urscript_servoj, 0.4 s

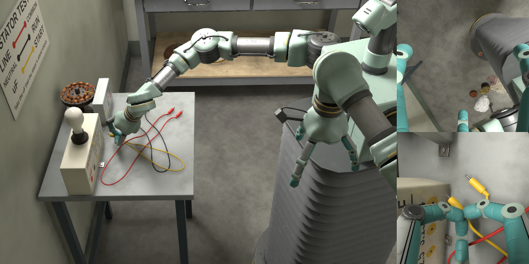R joints 87 35 -112 62 -134 69 66, 701 -392 43, 40 -34 -85, -62 58 -53, 2, tips 0 -7 130, 10 4 133, -9 3 133. L joints 130 49 -80 118 -101 143 -66, 307 230 426, 0 0 -100, 0 -100 0, 142, tips 0 82 147, 71 -41 147, -71 -41 147. Torso joints 351. Base. Camera 737 810 1160, -20 -70 -69, -96 29 -2
servoj([1.5173, 0.6055, -1.9550, 1.0889, -2.3452, 1.2044, 1.1518]) # right
rq_move(252) # right
set_thumb([0.000, -0.007, 0.130]) # right
set_index([0.010, 0.004, 0.133]) # right
set_middle([-0.009, 0.003, 0.133]) # right
servoj([2.2753, 0.8624, -1.3931, 2.0619, -1.7642, 2.4897, -1.1567]) # left
rq_move(0) # left
set_thumb([0.000, 0.082, 0.147]) # left
set_index([0.071, -0.041, 0.147]) # left
set_middle([-0.071, -0.041, 0.147]) # left
set_torso([0.351])
set_base([0.000, 0.000, 0.0000])

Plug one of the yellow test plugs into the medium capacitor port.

servoj([1.4609, 0.8454, -1.7380, 1.2092, -1.9449, 0.9278, 0.6651]) # right
rq_move(255) # right
set_thumb([0.000, -0.005, 0.129]) # right
set_index([0.002, 0.001, 0.127]) # right
set_middle([0.000, 0.000, 0.127]) # right
servoj([2.2750, 0.8626, -1.3937, 2.0614, -1.7647, 2.4896, -1.1575]) # left
set_base([0.000, 0.000, 0.0004])
